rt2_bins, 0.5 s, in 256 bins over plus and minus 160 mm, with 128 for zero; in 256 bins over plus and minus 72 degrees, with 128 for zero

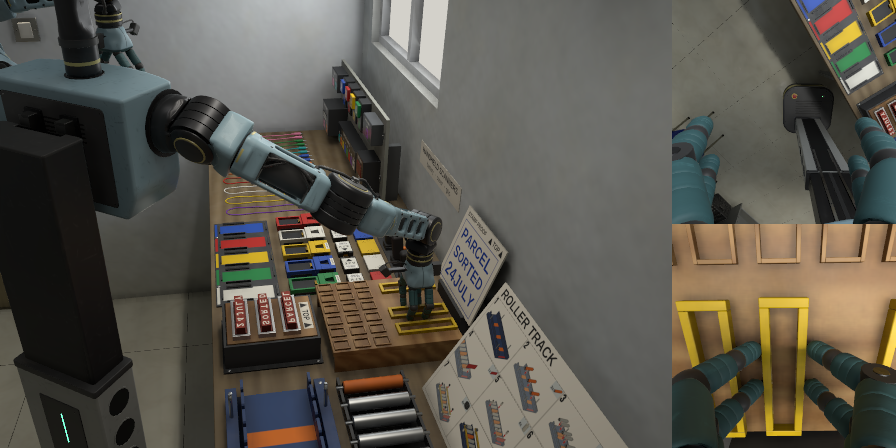R 404 -550 14, 0 0 -100, 82 58 0, 36, tips 18 -26 131, 19 26 131, -19 25 131, -19 -26 131. L 351 214 462, 0 0 -100, 0 -100 0, 112, tips 19 66 131, 19 -66 131, -19 -66 131, -19 66 131. Base. Camera -768 -871 911, 79 36 -49, 42 -91 2

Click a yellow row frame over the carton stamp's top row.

0 128 129 152 128 128 128 221 128 137 125 128 115 122 128 115 122 128 140 122 129 127 128 128 128 128 0 128 128 128 128 128 128 128 128 128 128 128 128 128 128 128
